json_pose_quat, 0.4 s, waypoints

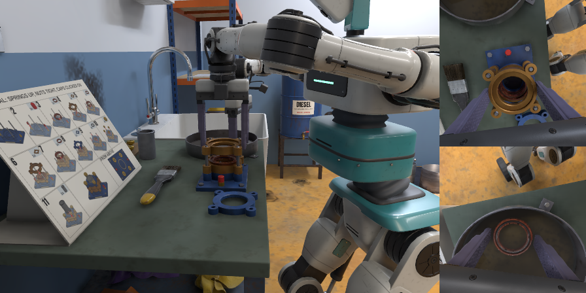R 291 -293 20, -1 0 -100, 61 79 -1, 88. L 402 -40 98, 1 0 -100, -95 32 -1, 94. Base. Camera 584 796 331, -19 -94 -27, -98 21 -2
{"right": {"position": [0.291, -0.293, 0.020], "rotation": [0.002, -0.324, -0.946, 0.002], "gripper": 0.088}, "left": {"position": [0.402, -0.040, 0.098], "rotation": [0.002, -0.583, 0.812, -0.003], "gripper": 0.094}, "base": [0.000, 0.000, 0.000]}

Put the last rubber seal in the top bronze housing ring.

{"right": {"position": [0.291, -0.294, 0.019], "gripper": 0.073}, "left": {"position": [0.402, -0.040, 0.068], "gripper": 0.084}}
